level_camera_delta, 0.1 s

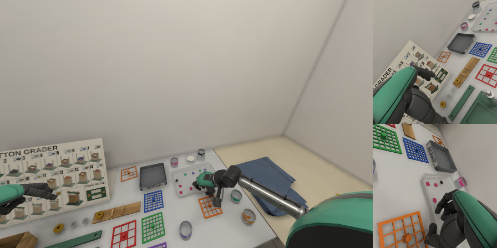R 94 582 369, 8 99 11, -85 2 52, 12, tips 18 28 106, 18 66 108, 6 44 74, -10 40 66, -22 39 59. L -397 366 156, -1 100 1, -11 1 -99, 96, tips 15 12 123, 24 -105 124, 6 -106 125, -10 -40 66, -22 -39 60. Base. Camera 617, 1 48 87, 100 -2 0

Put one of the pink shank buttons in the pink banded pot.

R461503525501463502501t500500501i500500500m500500500r500500500l500500500 L500500500t500500500i499500500r500500500l501500500 B500500500
